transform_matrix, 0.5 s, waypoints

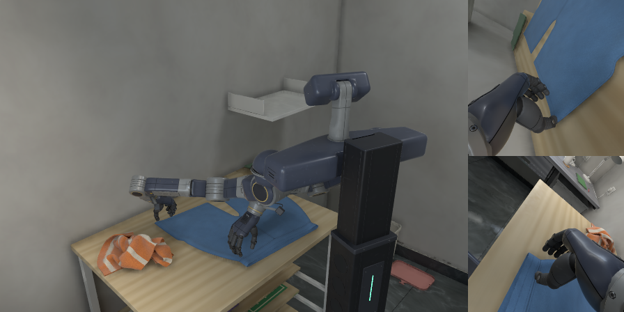R 192 253 857, 1 0 -100, -25 97 0, 45, tips 15 17 124, 21 77 125, 4 77 125, -12 77 122, -27 79 109. L 557 459 857, 30 7 -95, -24 97 0, 45, tips 15 -17 124, 21 -77 125, 4 -77 125, -12 -78 122, -27 -79 109. Base. Camera -875 757 1735, 84 -37 -39, -41 -91 -3
right matrix: -0.969 -0.245 0.005 0.192 -0.245 0.969 0.000 0.253 -0.005 -0.001 -1.000 0.857; gripper: 0.045; thumb: 0.015 0.017 0.124; index: 0.021 0.077 0.125; middle: 0.004 0.077 0.125; ring: -0.012 0.077 0.122; little: -0.027 0.079 0.109
left matrix: -0.923 -0.241 0.300 0.557 -0.231 0.970 0.071 0.459 -0.308 -0.004 -0.951 0.857; gripper: 0.045; thumb: 0.015 -0.017 0.124; index: 0.021 -0.077 0.125; middle: 0.004 -0.077 0.125; ring: -0.012 -0.078 0.122; little: -0.027 -0.079 0.109
base: 0.000 0.000 0.000

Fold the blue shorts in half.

right matrix: -0.969 -0.246 0.017 0.188 -0.246 0.969 -0.031 0.260 -0.008 -0.034 -0.999 0.821; thumb: 0.015 0.016 0.124; index: 0.021 0.077 0.126; little: -0.027 0.080 0.109
left matrix: -0.928 -0.240 0.285 0.557 -0.251 0.968 0.000 0.463 -0.276 -0.072 -0.958 0.821; thumb: 0.015 -0.016 0.124; index: 0.021 -0.077 0.126; middle: 0.004 -0.076 0.125; little: -0.027 -0.080 0.109
